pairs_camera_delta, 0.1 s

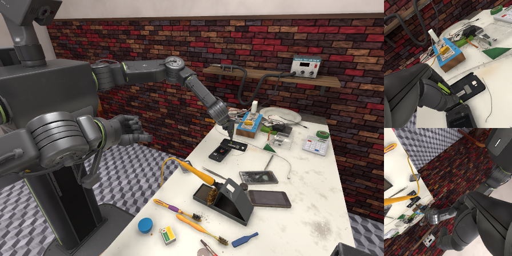R -101 19 472, 89 1 47, -46 -15 88, 16, tips 14 20 91, 14 59 92, 5 37 62, -8 34 56, -18 33 50. L 190 38 927, 18 87 46, -44 49 -75, 0, tips 16 -29 104, 14 -46 106, 5 -38 53, -8 -34 48, -17 -32 45. Camera 558, 0 -88 -48

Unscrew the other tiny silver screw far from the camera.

R: position x=-1 y=+0 z=+0 grip=-1 thumb thumb_x=+0 thumb_y=-1 thumb_z=+0 index index_x=+1 index_y=+0 index_z=+0 middle middle_x=+0 middle_y=-1 middle_z=+0 ring ring_x=+0 ring_y=+0 ring_z=+0 little little_x=+1 little_y=+0 little_z=+0 | L: position x=+2 y=-2 z=+0 rotation rx=+0.0 ry=+25.0 rz=+13.7 thumb thumb_x=+0 thumb_y=-20 thumb_z=-8 index index_x=+4 index_y=+21 index_z=-10 ring ring_x=+0 ring_y=+0 ring_z=+0 little little_x=+0 little_y=-1 little_z=+0
